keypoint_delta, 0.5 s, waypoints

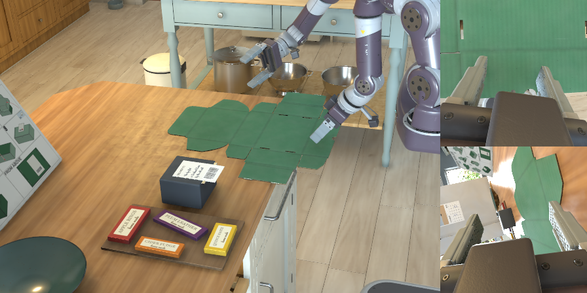R 47 883 1940, -75 30 -59, 20 95 23, 94. L 243 942 1640, -50 81 30, 51 -1 86, 70. Base. Camera 983, -3 51 86, 100 5 0

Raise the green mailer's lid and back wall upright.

R497506497501500501501499501 L499509496500501500500501500 B500500500
